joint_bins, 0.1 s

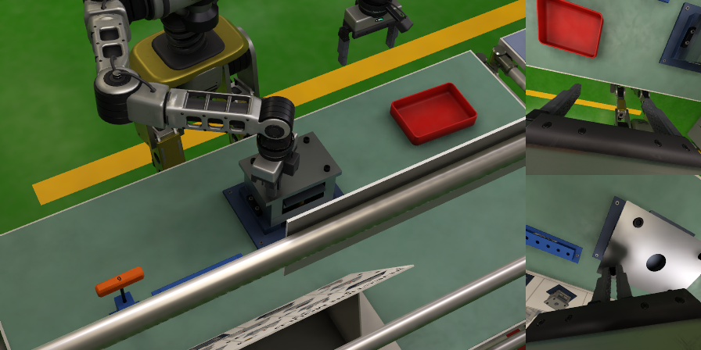R joints 99 26 -96 75 -81 91 -162, 526 -127 1071, 0 0 -100, -52 85 0, 11. L joints 125 56 -108 117 -68 91 -128, 370 221 1134, 0 0 -100, -11 -99 0, 110. Torso joints 476. Base. Camera 1295 -699 2374, -49 35 -80, 56 83 2

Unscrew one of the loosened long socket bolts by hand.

128 127 127 128 127 128 141 50 128 128 128 128 128 128 128 255 128 128 128 128
